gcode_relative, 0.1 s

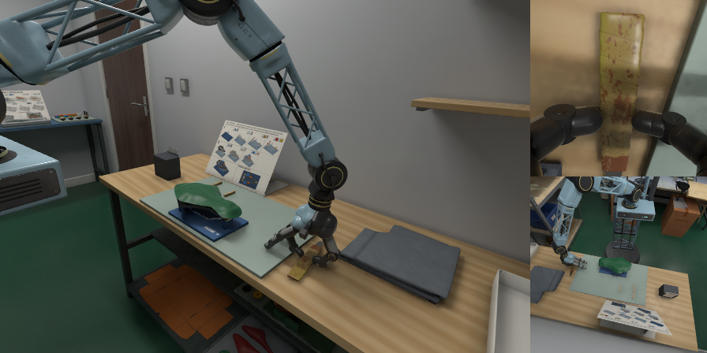R 589 -490 14, -1 9 -100, -1 100 9, 26, tips 0 -27 158, 30 116 164, 0 22 160, -30 118 163. Base. Camera -36 -726 514, 79 50 -36, 55 -84 4

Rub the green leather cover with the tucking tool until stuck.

G91 G1 X-0.1 Y-0.1 Z10.1 A0.0 B0.0 C0.0 S11.0
M100 (thumb) 0.0 1.0 -0.3
M100 (index) 0.0 -1.6 0.8
M100 (middle) 0.0 -1.2 0.0
M100 (ring) 0.0 -1.2 0.3
